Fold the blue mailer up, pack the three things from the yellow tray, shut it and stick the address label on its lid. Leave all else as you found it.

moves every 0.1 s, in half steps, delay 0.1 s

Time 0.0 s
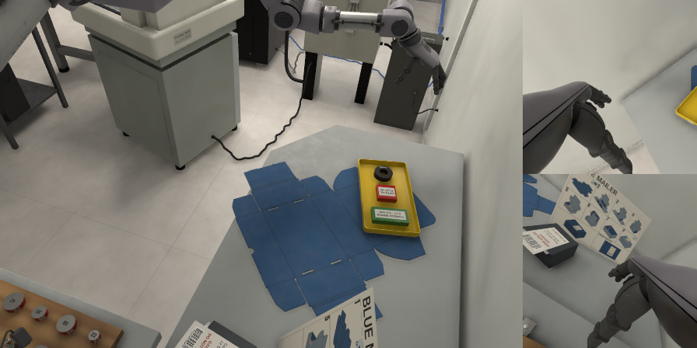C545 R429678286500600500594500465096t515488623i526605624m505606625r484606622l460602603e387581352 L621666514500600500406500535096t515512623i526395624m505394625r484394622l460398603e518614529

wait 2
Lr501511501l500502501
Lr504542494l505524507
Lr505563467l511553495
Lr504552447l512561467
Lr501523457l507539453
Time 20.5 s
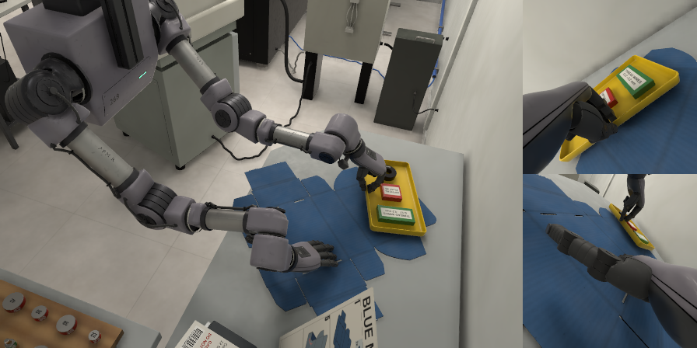C545 R523724387501600501580499560096t620530546i530640600m505655600r480642601l456622585e436685408 L579712449500600500401500511000t515459624i521446625m505447625r488459557l473461554e480669483

Ri499495505m500494506r501495505
Ri499495505m500495505r500496503
Rm500496503r500501499
Rm500497503r500501498
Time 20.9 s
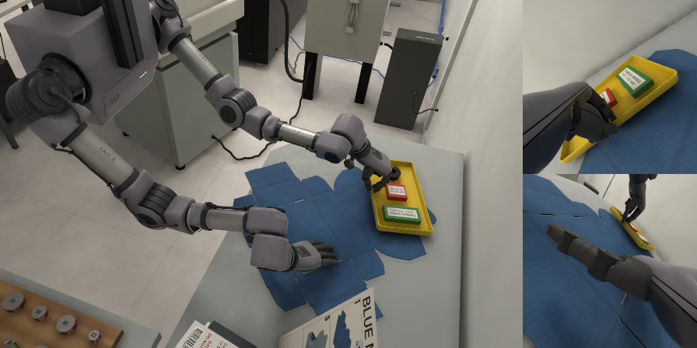C545 R524723387502600501580498560096t620530546i530638602m505652603r480640603l456622585e436685408 L582712449500600500401500511000t515459624i521446625m505447625r488458556l472461552e483666483

R495512497i500497503m500498502r500502497
R496516498i500497503m500499502r500503496
R478520502i500497503m500498503r500501498
R449520506m500496505r500499501
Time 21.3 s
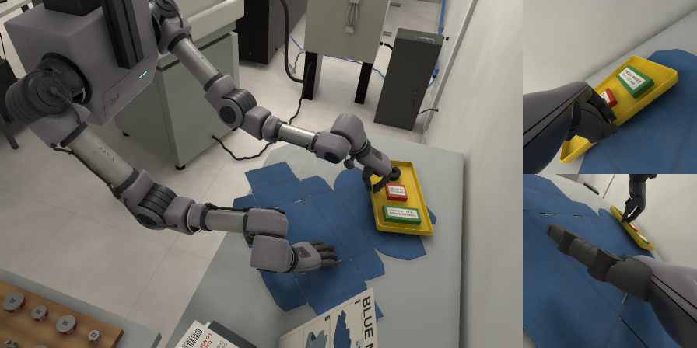C545 R523724387503600501580497560096t620530546i530640601m505654601r480643599l456622585e436685408 L582712449500600500401500511000t515459624i521446625m505447625r488458556l472461552e483666483

R424520511i499494506r500498503
R414522512i499492507m500493508r500497505
R412524511i499491509m500491510
R414524512r501492508
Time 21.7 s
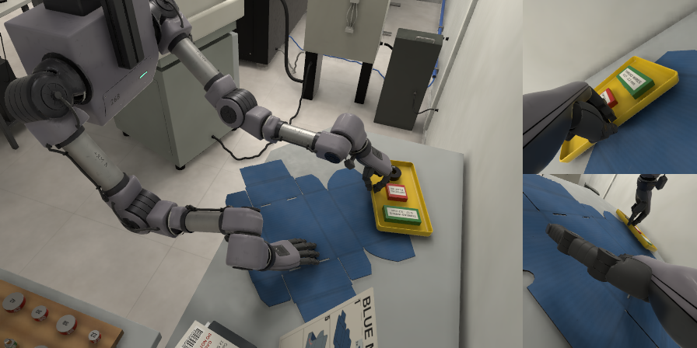C545 R510725389504600501581496559096t620530546i530642599m505656599r480644599l456622585e424693410 L582712449500600500401500511000t515459624i521446625m505447625r488458556l472461552e483666483

R411524513i499491509r500496504
R409526512i499491509r500499500
R409528512
R409526512m500492508
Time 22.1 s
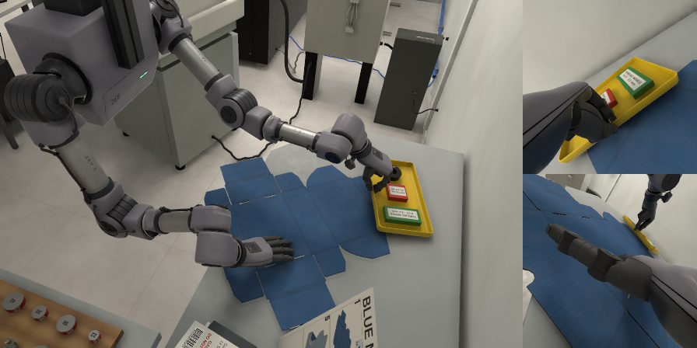C545 R494725391506600502581494558096t620530546i530642599m505655600r480644599l456622585e408700412 L582711449500600500401500511000t515459624i521446625m505447625r488458556l472461552e483666483

R407526511i499491508m500492508r501495505 Lt506473487m500513492r500499499l500499499
R407526511i499491509m500492509r501491509
R427524508m500490510
R455524503i499491509m500491510r501490509
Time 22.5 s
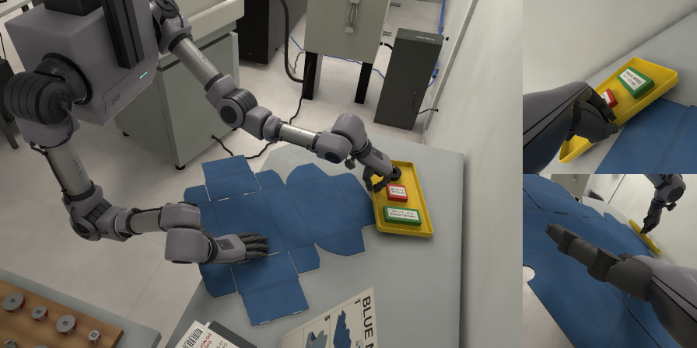C545 R478726394506600503581494558096t620530546i530643597m505656598r480644598l456622585e391703412 L582711449500600500401500511000t515459624i521446625m505447625r488457556l472460551e483666483

Ri499491509m500490510r501490509
Ri499491509m500492509
Ri499491509m500493508r501492508
Rm500494507r501493507
Rm500495507r501494506
R476524498r501494506
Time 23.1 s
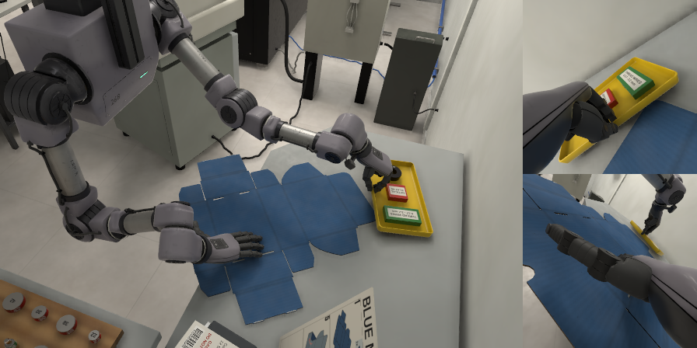C545 R476726394506600503581493558096t620530546i530643598m505656599r480643599l456622585e387703412 L582711449500600500401500511000t515459624i521446625m505447625r488457556l472460551e483666483

R462526498m500493509r501495506
R448524499i499491509m500494507
R435524499m500497503
R441524500m500500499r501491509
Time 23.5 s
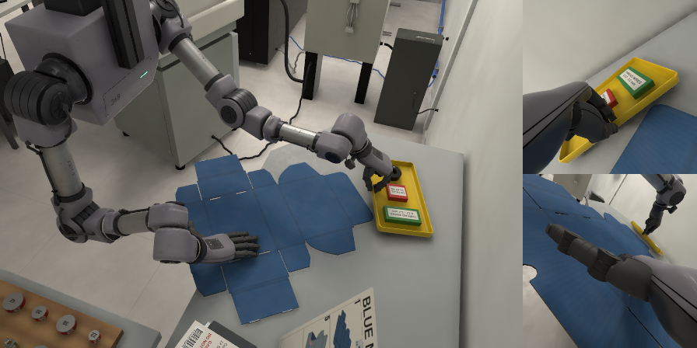C545 R473726394506600503581493558096t620530546i530643597m505657598r480645598l456622585e382703410 L582711449500600500401500511000t515459624i521446625m505447625r488457556l472460551e483666483

R462524498m500504494r501490510
hold
Ri499491509m500504494r501490510
hold
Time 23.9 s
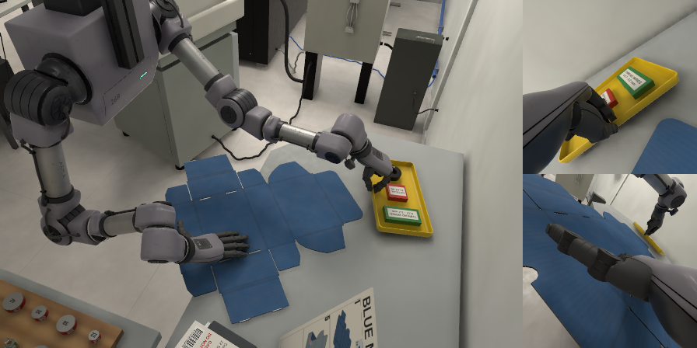C545 R466726395506600503581493558096t620530546i530644596m505658596r480645597l456622585e374702408 L582711449500600500401500511000t515459624i521446625m505447625r488457556l472460551e483666483

Rm500501497r501491510 L496506503
Ri499491509m500497504r501491510 L496518503
Rm500496505 L496520503
Rm500499502r501491510
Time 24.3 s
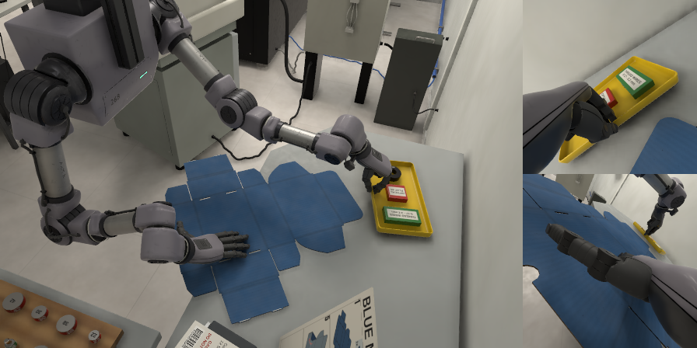C545 R466726395505600503581494558096t620530546i531645595m505659595r480647596l456622585e375702408 L582713449500600500401500511000t515459624i521446625m505447625r488457556l472460551e483666483

Ri499492508m500501499r501491510
Ri499494507m500501498r501491510
Ri499495506m500500499
Ri500496505m500499501r501491510 L499502502t502486495i499508497m500507497
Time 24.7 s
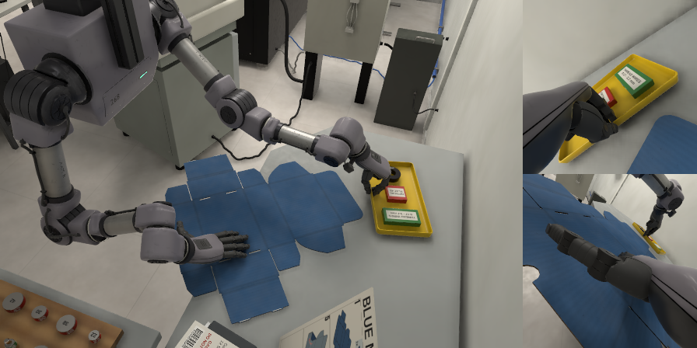C545 R466726394505600503581494558096t620530546i531645594m505660594r480647595l456622585e375702408 L582715449500600500401500511000t516459624i521447625m505447625r488457556l472460551e483667484

Rm500501500 Lt500501500i500501500m500501500
Rm500501499 Li500499500m500499500
Rm500499501
Ri499496506m500493509r501491510 Lt500499499i500499499m500499499
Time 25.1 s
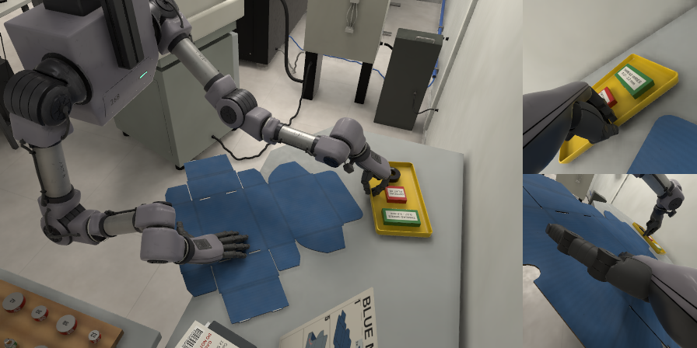C545 R465727394505600502581495558096t620530546i531646593m505660593r480648594l456622585e375702409 L582715448500600500401500511001t515462625i521446625m505446625r488457556l472460551e483666484

Rm500491511 Lt500499499i500498500m500498500
Ri499494508m500491511 Lt500504499i500495500m500495500
Ri499492510m500491511r501491510 L496502503t500508500i501491501m500491501r500502505l500501504
Ri499491510m500491511r501491510 Lt500513499i501489500m500489500r500501505
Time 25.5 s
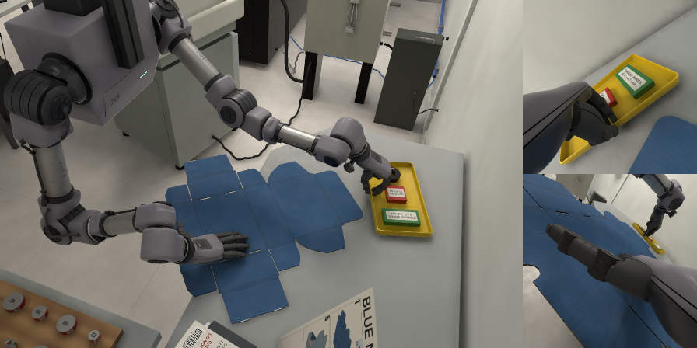C545 R466726394505600502581494559096t620530546i531646594m505659595r480647595l456622585e375702408 L582714449500600500401500511004t515463624i521444625m505444625r488457556l472460551e483666484

Rr501491510 Lt500510500r500500506l500501504
Ri499491510m500491511r501491510 Lt500505500m500495500r500501505l500501504
Rm500491511r501491510 Lr500501505l500501504
Rm500491511r501491510 Lr500502504l500501504
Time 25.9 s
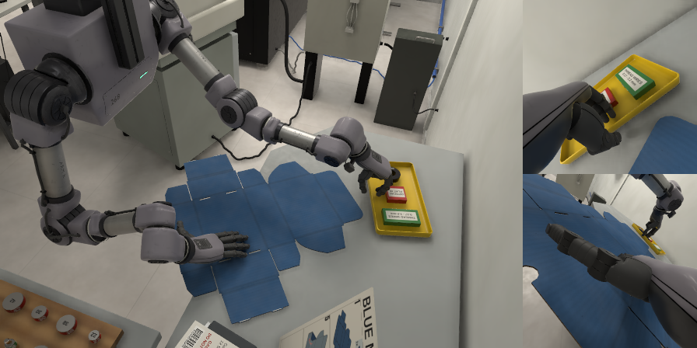C545 R466726395506600503581494559096t620530546i530644596m505657597r480646597l456622585e374702408 L582714449500600500401500511027t515475624i522433625m505433625r488458562l473461556e483666484

Ri499491510 Ll500501502
Rm500491511r501493508 L496490503
Rr500496505 L496468503
Ri499493508m500491511r500499501 L496446503
